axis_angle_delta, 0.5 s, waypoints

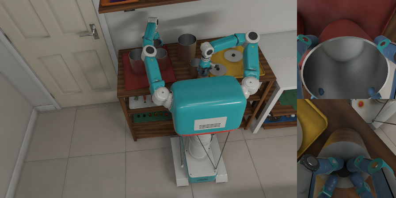R 313 -55 97, 0 -1 -100, 1 100 -1, 16, tips 0 -14 120, 10 0 121, 0 15 122, -26 0 123. L 664 268 118, 7 1 -100, 34 94 3, 98, tips 0 54 124, 55 0 124, 0 -57 124, -56 0 124. Base. Camera -740 289 1267, 60 5 -80, -6 -99 -11

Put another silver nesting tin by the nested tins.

right position: 0.0 0.0 0.1; rotation: -0.45 -0.82 0.35 0.2; gripper: 1.6; thumb: 0.0 0.1 0.0; index: -0.1 0.0 0.0; middle: 0.0 0.0 0.0; ring: 0.6 0.0 0.0
left position: -0.4 -0.1 2.4; rotation: -0.57 -0.82 -0.04 0.1; gripper: 8.3; thumb: 0.0 -3.5 -0.6; index: -5.4 0.0 -1.6; middle: 0.0 5.7 -1.6; ring: 5.5 0.0 -1.5
base: 0.0 0.0 0.0
